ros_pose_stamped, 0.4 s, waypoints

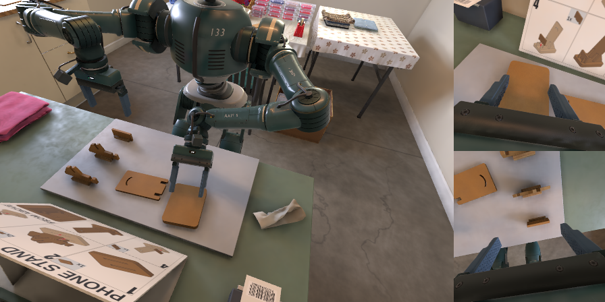R 373 -186 1000, 0 0 -100, 0 -100 0, 110. L 498 113 887, 81 12 -58, 14 -99 -1, 72. Base. Camera 803 278 1418, -67 -14 -73, -29 95 9
right_pose: {position: {x: 0.3726, y: -0.1863, z: 0.9998}, orientation: {x: -1.000, y: 0.000, z: 0.000, w: 0.000}}
right_gripper: {position: 0.1100}
left_pose: {position: {x: 0.4979, y: 0.1134, z: 0.8872}, orientation: {x: -0.886, y: -0.058, z: -0.458, w: 0.038}}
left_gripper: {position: 0.0723}
base: {forward: 0.0000, left: 0.0000, turn_left: 0.000}

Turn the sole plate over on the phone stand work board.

right_pose: {position: {x: 0.3725, y: -0.1862, z: 0.9998}, orientation: {x: -1.000, y: 0.000, z: 0.000, w: 0.000}}
left_pose: {position: {x: 0.5132, y: 0.1156, z: 0.8501}, orientation: {x: -0.887, y: -0.056, z: -0.458, w: 0.037}}
left_gripper: {position: 0.1098}
